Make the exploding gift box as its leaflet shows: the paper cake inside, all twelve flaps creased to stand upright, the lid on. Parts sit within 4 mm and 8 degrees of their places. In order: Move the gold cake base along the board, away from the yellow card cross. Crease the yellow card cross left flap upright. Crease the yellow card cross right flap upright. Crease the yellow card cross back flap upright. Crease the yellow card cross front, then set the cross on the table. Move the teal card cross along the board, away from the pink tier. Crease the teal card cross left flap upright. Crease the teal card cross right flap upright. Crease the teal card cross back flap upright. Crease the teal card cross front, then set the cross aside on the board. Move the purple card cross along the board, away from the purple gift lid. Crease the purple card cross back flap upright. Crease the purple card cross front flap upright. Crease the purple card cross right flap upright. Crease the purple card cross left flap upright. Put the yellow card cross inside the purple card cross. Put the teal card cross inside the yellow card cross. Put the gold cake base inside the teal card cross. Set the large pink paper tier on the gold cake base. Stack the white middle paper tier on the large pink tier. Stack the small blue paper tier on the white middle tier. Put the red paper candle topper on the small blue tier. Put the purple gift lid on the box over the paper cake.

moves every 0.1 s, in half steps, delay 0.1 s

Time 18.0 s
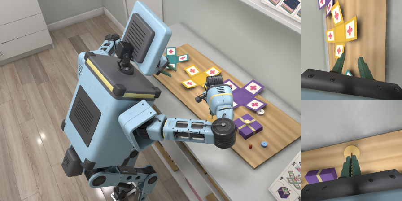C544 R556802525501600500446501584004e553746448 L508799611569571513430571486038e417769659

hold
L500500500500500500497
hold
L500500500500500500497
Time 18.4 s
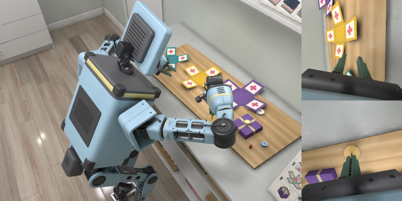C544 R556802525501600500446501584004e553746448 L508799611569571513430571486032e417769659

hold
R500500500500500500517 L500500500500500500497
hold
hold
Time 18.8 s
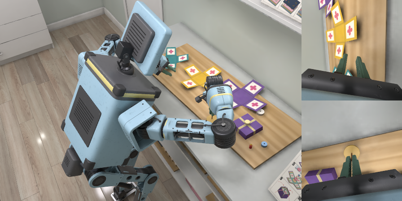C544 R556802525501600500446501584012e553746448 L508799611569571513430571486026e417769659

hold
R500496500 L503500503500504500500
R500480500 L514500517500520500500
R500460500 L525502531500538500497
